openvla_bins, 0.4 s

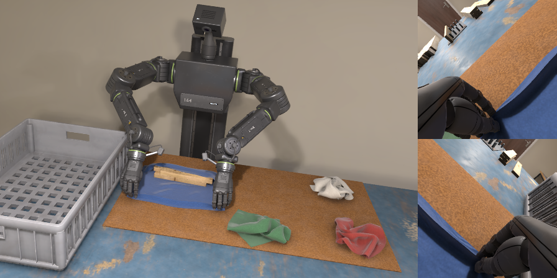R -253 187 1443, -10 91 41, -12 40 -91, 0, tips 12 32 106, 18 44 106, 3 42 106, -10 39 102, -23 40 91. L 26 223 1434, -10 91 41, 12 -40 91, 0, tips 13 -34 106, 18 -50 105, 3 -42 106, -11 -39 102, -23 -40 92. Base. Camera 807, 10 -90 -41

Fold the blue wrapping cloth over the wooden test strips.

128 128 129 128 128 128 0 130 137 124 127 123 126 129 126 126 128 128 128 128 128 128 128 127 129 128 128 128 0 129 120 124 127 134 126 129 132 127 128 129 128 128 128 128 128 128 128
